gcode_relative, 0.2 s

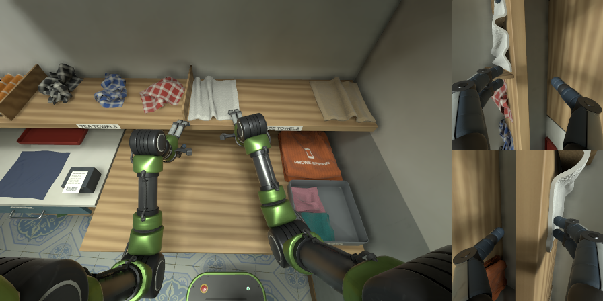R 694 -34 331, 86 23 -45, 44 12 89, 80, tips 0 -48 145, 12 49 147, -12 49 147. L 609 160 358, 85 -27 -45, -43 13 -89, 79, tips 0 48 146, 12 -47 147, -12 -48 147. Base. Head 0 54. Camera 106 1 968, 58 0 -82, 0 -100 0

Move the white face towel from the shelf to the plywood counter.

T1 G91 G1 X-0.5 Y-6.1 Z0.4 A0.0 B0.0 C0.0 S79.0
T2 G91 G1 X0.0 Y0.0 Z0.0 A0.0 B0.0 C0.0 S79.5
